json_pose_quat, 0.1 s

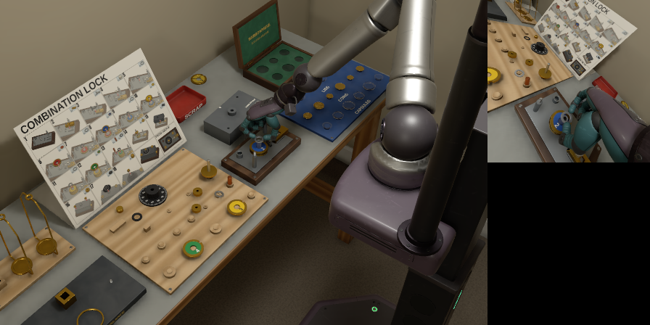R 487 -75 58, -5 12 -99, 91 42 1, 11, tips 18 29 107, 18 64 108, 7 45 64, -10 42 57, -22 42 52. Base. Camera -231 985 1272, 41 -57 -71, -81 -59 0
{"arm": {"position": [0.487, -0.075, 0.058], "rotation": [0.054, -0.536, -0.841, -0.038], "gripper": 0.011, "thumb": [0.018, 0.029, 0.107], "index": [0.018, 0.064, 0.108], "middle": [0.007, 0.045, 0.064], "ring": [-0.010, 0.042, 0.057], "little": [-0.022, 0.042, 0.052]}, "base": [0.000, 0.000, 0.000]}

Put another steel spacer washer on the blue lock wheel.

{"arm": {"position": [0.487, -0.075, 0.052], "rotation": [0.048, -0.536, -0.842, -0.042], "gripper": 0.000, "thumb": [0.018, 0.030, 0.106], "index": [0.019, 0.059, 0.106], "ring": [-0.011, 0.043, 0.057], "little": [-0.021, 0.042, 0.052]}}
